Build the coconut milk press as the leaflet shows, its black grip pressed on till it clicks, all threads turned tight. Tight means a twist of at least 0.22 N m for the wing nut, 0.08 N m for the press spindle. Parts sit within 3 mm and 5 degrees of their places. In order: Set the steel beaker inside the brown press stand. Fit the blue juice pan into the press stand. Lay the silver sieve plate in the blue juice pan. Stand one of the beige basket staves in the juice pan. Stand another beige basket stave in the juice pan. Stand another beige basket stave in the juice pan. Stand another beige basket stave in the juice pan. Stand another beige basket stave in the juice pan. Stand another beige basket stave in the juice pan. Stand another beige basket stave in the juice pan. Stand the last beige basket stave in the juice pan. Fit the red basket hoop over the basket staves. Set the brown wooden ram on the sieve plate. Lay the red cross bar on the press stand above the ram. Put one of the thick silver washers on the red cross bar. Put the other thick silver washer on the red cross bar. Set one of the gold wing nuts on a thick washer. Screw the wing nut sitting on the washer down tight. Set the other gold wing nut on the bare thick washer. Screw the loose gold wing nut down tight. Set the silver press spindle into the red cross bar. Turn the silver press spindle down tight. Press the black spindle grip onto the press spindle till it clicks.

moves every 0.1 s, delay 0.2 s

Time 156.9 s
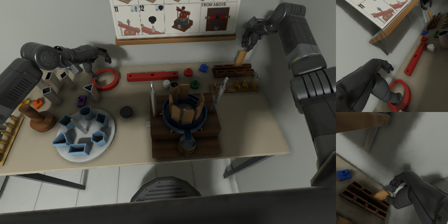C559 R592623408500600500490500600017t515531624i523563625m506562625r490541566l478539559e590577306 L432620370513597522450525417070t515496624i523411625m506411625r490459565l478461559e384587269 E496557

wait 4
R499498498
hold
hold
hold
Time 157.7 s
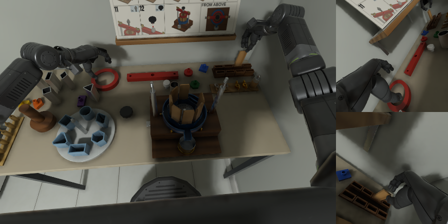C559 R592623408500600500490500600017t515531624i523563625m506562625r490541566l478539559e590577307 L432620370513597522450525417070t515496624i523411625m506411625r490459565l478461559e384587269 E496557

R499505501
R499512502500501500500
R499515502
R500513500
R500507499
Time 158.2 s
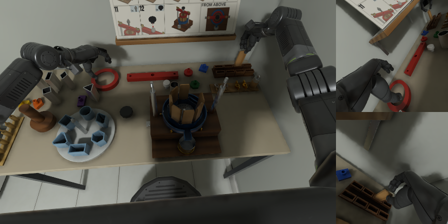C559 R592626409500600500491500600017t515531624i523563625m506562625r490541566l478539559e588577307 L432620370513597522450525417070t515496624i523411625m506411625r490459565l478461559e384587269 E496557

R500503498
hold
Rt500503500i500499500m500498500
Rt500505500i500497500m500496500
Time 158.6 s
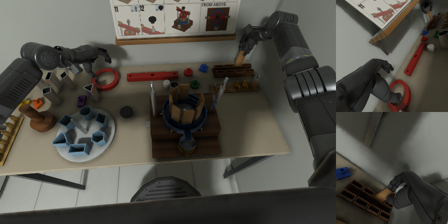C559 R592629409500600500491500600017t515531624i523563625m506562625r490541566l478539559e587578308 L432620370513597522450525417070t515496624i523411625m506411625r490459565l478461559e384587269 E496557

hold
Rt500504500i500497500m500496500
Rt500504500i500497500m500496500
Rt500504500i500497500m500496500
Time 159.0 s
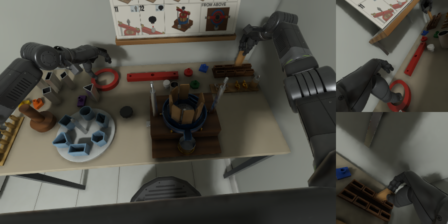C559 R592629409500600500491500600009t515535624i523561625m506559625r490541566l478539559e587578308 L432620370513597522450525417070t515496624i523411625m506411625r490459565l478461559e384587269 E496557

Rt500499500i500497500m500501500
hold
Rt501508497m500496498r500500499
Rt502516495i499497498m499493497r500500497l501500497
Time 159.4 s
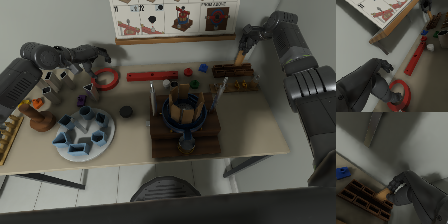C559 R592629409500600500491500600008t515535625i524558625m507558625r490541566l478539559e587578308 L432620370513597522450525417070t515496624i523411625m506411625r490459565l478461559e384587269 E496557

Rt502520493i499494497m499491496
Rt502518494r500500497
Rt501516494i499492497r500500497l501500497
Rm500491496r500500497
